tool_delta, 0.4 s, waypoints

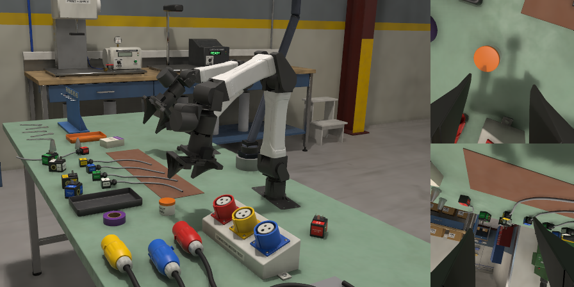R -246 418 1849, -65 67 -36, 71 36 -61, 75. L -85 421 1258, -23 97 3, 80 17 57, 75. Camera 1381, 1 25 97, 100 -2 0

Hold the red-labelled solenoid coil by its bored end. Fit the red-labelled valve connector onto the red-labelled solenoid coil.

R502501503499502500477 L500501500500500500487
